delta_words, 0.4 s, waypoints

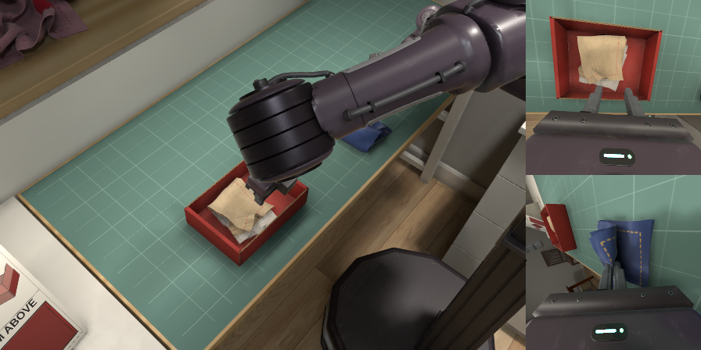R 306 937 907, -50 67 -56, 44 75 50, 3. L 34 861 621, -10 97 20, 68 -8 73, 40. Base. Camera 979, 2 79 61, 100 -3 0

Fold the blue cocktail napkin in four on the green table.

R right 3 down 11 away 7 tipnear 2 tipleft 2 close 3 L right 0 B500500500
